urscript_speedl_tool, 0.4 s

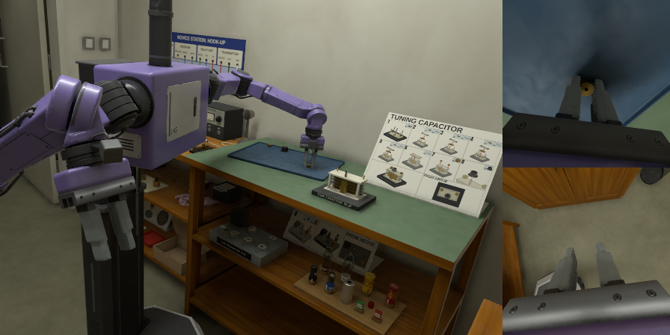R -174 311 498, 33 91 -26, -60 -1 -80, 31. L 287 492 1537, 0 100 0, 99 0 -11, 19. Base. Camera 511, 3 32 95, 100 -9 0

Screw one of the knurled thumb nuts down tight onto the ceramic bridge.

speedl(in_tool([0.000, 0.000, 0.000, 0.00, 0.00, 0.00]), a=5) # right
rq_move(172) # right
speedl(in_tool([-0.070, 0.026, -0.150, 0.00, 0.00, 0.07]), a=5) # left
rq_move(254) # left
set_base([0.000, 0.000, 0.000])
